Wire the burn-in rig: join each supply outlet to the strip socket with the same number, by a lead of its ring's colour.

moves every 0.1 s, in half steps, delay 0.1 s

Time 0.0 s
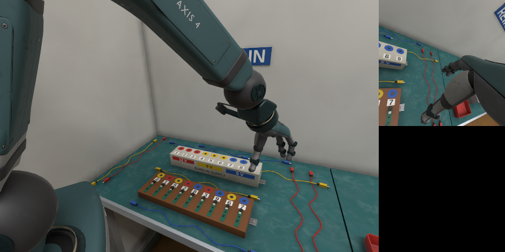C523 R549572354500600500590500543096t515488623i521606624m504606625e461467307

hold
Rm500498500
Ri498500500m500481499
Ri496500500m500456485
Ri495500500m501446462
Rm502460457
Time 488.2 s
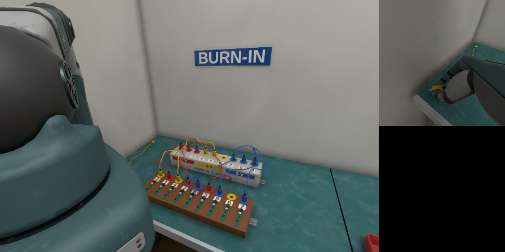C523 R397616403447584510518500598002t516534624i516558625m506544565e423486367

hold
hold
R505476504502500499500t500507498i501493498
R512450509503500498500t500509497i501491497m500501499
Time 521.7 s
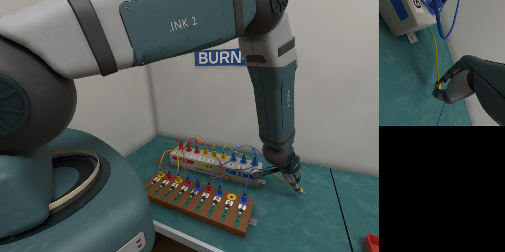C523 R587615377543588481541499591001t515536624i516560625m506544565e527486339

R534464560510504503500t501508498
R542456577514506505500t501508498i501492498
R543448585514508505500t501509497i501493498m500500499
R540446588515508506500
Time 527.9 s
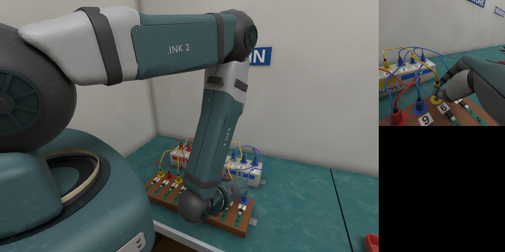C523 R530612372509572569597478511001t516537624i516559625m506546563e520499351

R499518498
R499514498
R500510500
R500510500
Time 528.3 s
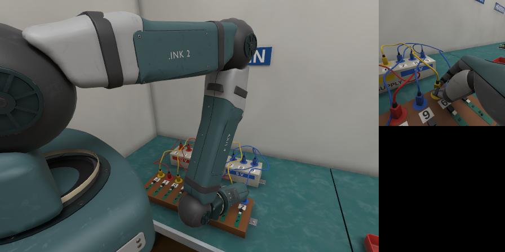C523 R530615372509572569597478511000t516537624i516559625m506546563e520502351

Rt500512496i502489496
Rt499513495i502486495
R500504500t499515494i503484494
Rt499517493i503482493
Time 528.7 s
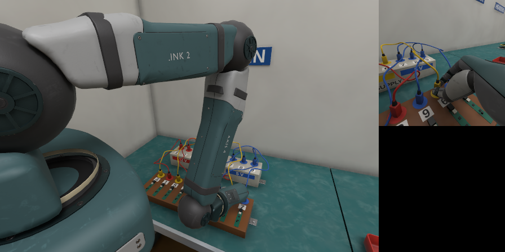C523 R530615372509572569597478511000t517538624i516559625m506546563e520503351

Rt500522491i504477491
R500506503t500523490i504476489
R500508503i504475489
R500510503
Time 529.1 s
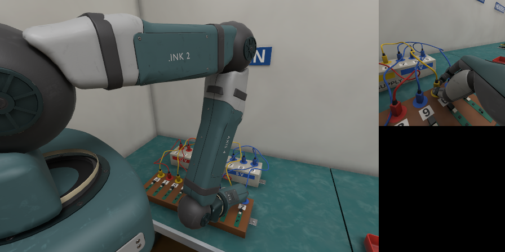C523 R529616372508572569597478511000t517538624i519559625m506546563e520503351

R501512502
R501510502
hold
hold
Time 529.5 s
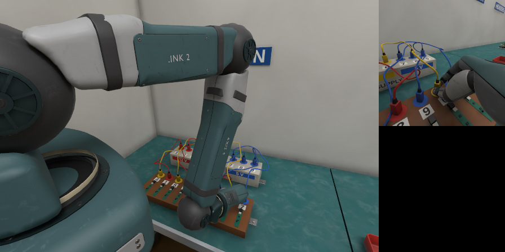C523 R529616372509572569597478511000t517539623i516559625m506546563e520504351

R501504502t500512496i502487496
R501502502t500499500i500499500
R501502502t500498500i500502500
R501502502498500501500t500496500i500503500
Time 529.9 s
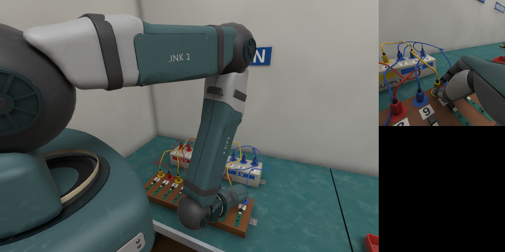C523 R529616372508572569597479511002t517537624i516561626m506546563e520504351

R501494502499502506500
R501486502498504514500
R503480500499508521500t500498500m500500502
R504476502498510527500t499497501i499500500m500498507
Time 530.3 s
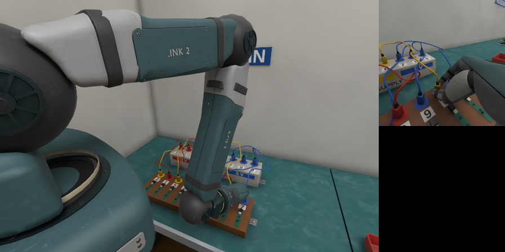C523 R530614372504573568599488508006t517534624i516563626m506546563e520497351

R503478500497510522500m500499504
R502484499499506516500i499500500m500499506
R502492499501504507500t499499500m500500505
Rm500500505
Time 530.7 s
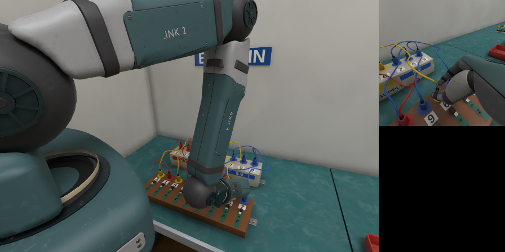C523 R530610372499574567600500502007t516531625i515563626m506544571e519489350

hold
Rm500500502
Rt500505500i501494500
hold
Rt500505500i501493500
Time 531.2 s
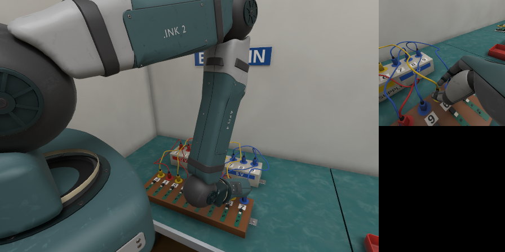C523 R530610372499574567600500502004t515533625i516560626m507544574e519489350

Rt500505500i501494500
Rt500505500i501494500
Rt500501500
Rt500507498i501491497m500500499
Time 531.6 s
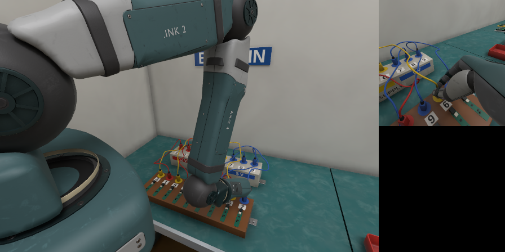C523 R530610372499574567600500502000t515537625i517555627m507544574e519489350

Rt501512496i502486495m500500497
Rt501516495i502484494
Rm500500497
Rm500500497
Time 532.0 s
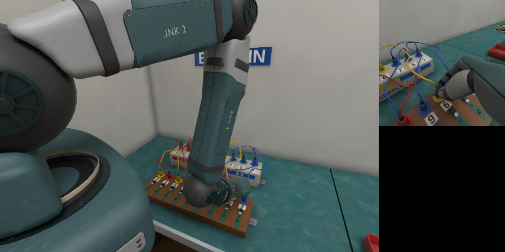C523 R530610372499574568600500502000t515537625i516553626m507544571e519489350

Rm500500497
Ri503484494m500500497
Rt501517494i503482493m500500497
R503502500t502519493i504481492m500500497
R506502501i501480492m500500497
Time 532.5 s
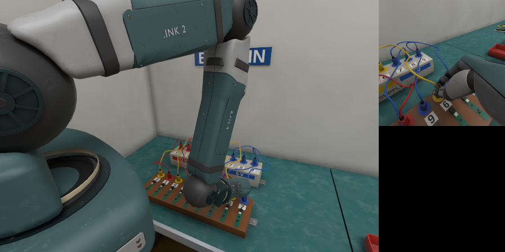C523 R530611372499574567600500502000t516538625i520552626m507544566e519489349

R506504501m500500497
R503508500498500501500m500501498
Rt502520492
hold
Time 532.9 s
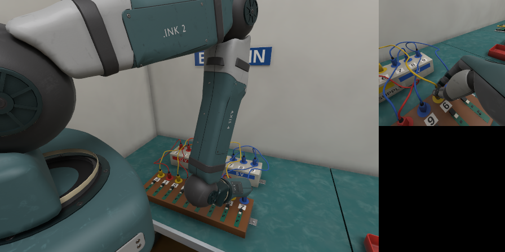C523 R531610372499574567600500502000t515537625i518551626m507545563e519489349

hold
R502510499
R502512499
R502514499
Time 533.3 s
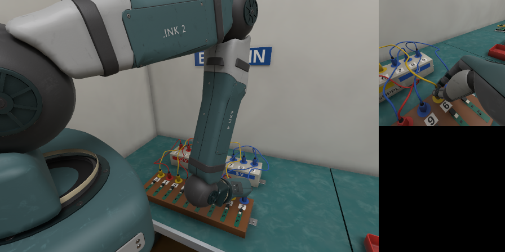C523 R531611372499574567600500502000t516536625i518551626m507545563e519489349

R502514499
R502516499
R502518499
R502518499
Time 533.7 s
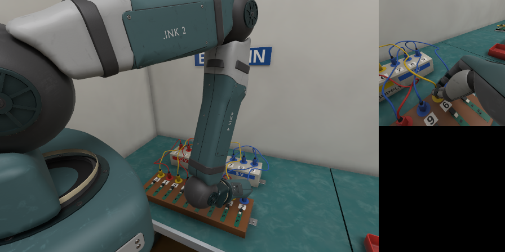C523 R531612372499574567600500502000t518536625i518551626m507545563e520490349

R502516499
R500512500
R500512500
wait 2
R500502500
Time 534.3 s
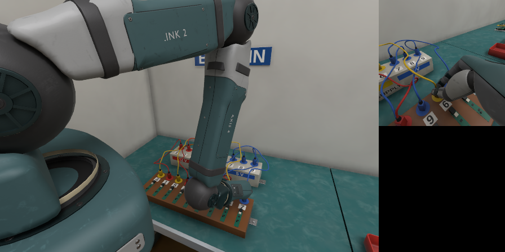C523 R531612372499574568600500502000t518536625i518551626m507545563e520491350

R500496500t499521493
R501496502t499514495i501489495m500500502
Rt499502498i499503499m500499507
Rt499493499i498512500m500500508
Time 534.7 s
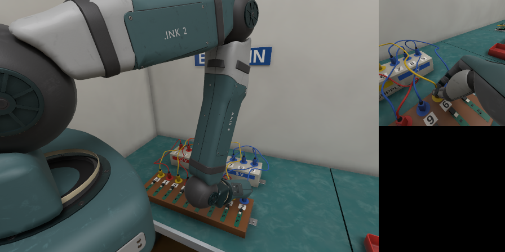C523 R531612372499574567600500502000t516537625i516553626m507544566e519490349

R502498499t499492500i499512500
Rt499492500i499510500m500500502
Rt500497500i500504500m500500502
hold
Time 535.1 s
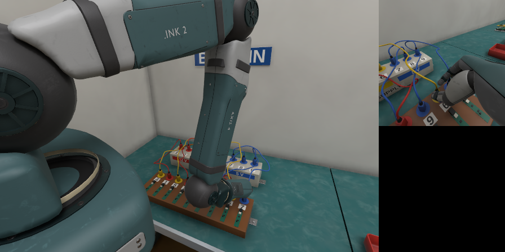C523 R531611372499574567600500502011t515528624i515565625m507544572e520489349

R499498498
R499482488500502500500i499500500m500499501
R500462477500506500500
R501446469500506500500m500499501
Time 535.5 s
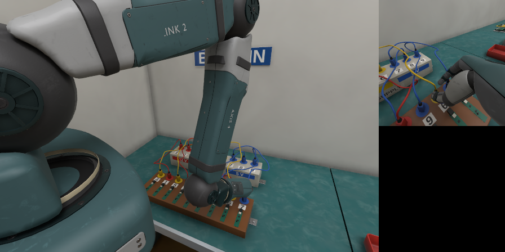C523 R531608370500574567600500500011t515529624i515565625m507544574e520486348

R500436470500506500500t500494500i500506500
R500420480499502498500t500482500i500518500
R501410492493498498500t500471500i500529500
R500422497484488495500t500466499i500531499
